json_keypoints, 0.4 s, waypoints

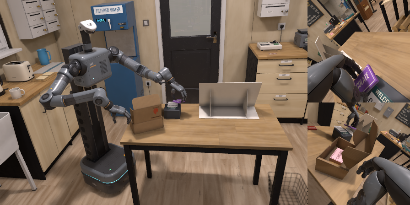R 536 -261 946, -6 8 -99, 78 62 0, 68, tips 17 4 124, 27 89 125, 6 89 125, -16 89 121. L 722 169 938, 0 0 -100, -100 -9 0, 48, tips 16 -15 124, 27 -81 125, 6 -78 124, -15 -74 121. Base. Camera 1503 -1241 1725, -52 73 -44, 83 54 -8
{"right": {"points": [542.8, -271.2, 1065.1, 501.1, -289.0, 945.5, 570.0, -233.9, 945.8], "thumb": [16.9, 4.1, 123.7], "index": [27.4, 88.6, 124.6], "middle": [5.6, 89.0, 124.6], "ring": [-16.3, 88.8, 121.2]}, "left": {"points": [721.7, 169.4, 1057.9, 688.2, 166.3, 937.7, 756.2, 172.7, 938.0], "thumb": [15.9, -14.6, 123.7], "index": [26.6, -80.7, 125.1], "middle": [5.6, -77.9, 124.0], "ring": [-15.0, -73.9, 121.3]}, "base": [0.0, 0.0, 0.000]}

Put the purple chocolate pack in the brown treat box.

{"right": {"points": [542.6, -271.2, 1065.1, 500.8, -289.1, 945.6, 570.0, -233.9, 945.9], "thumb": [17.0, 4.1, 123.7], "index": [27.1, 88.5, 124.6], "middle": [5.6, 88.9, 124.5], "ring": [-15.9, 89.0, 121.2]}, "left": {"points": [600.6, 91.0, 1063.7, 573.7, 96.1, 943.9, 625.8, 84.9, 943.6], "thumb": [17.0, -26.1, 122.4], "index": [25.7, -69.8, 124.0], "middle": [5.6, -75.9, 123.4], "ring": [-15.4, -74.6, 121.3]}}
